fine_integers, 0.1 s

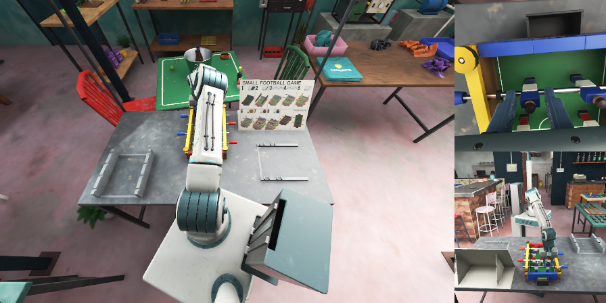R 397 -566 90, 0 0 -100, -91 -42 0, 36. Base. Head -67 56. Camera -49 85 812, 22 -52 -83, -92 -39 0
39704,-56641,9031,26485,-16872,-33,3557,0,0,0,-11744,9786

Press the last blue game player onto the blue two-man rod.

39708,-56663,9711,26499,-16887,-62,3528,2,-1,-2,-11732,9782
